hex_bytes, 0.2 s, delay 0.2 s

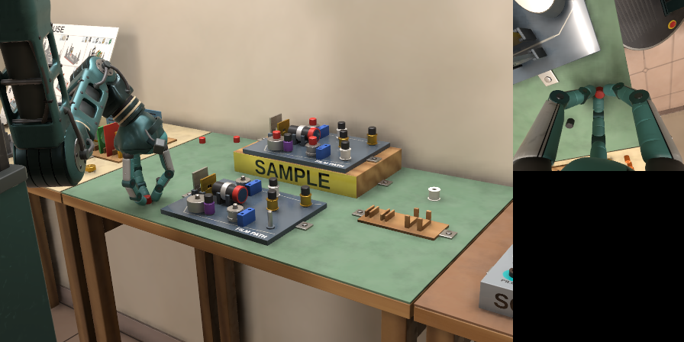R -238 463 1158, 0 100 0, -100 0 -3, 13, tips 0 -14 153, 15 9 153, -11 7 154. Base. Camera 480, -2 35 94, 100 6 0

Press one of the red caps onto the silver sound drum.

8217D877B800800800FFF80083D7E27B57D77D08407D07D1800800800
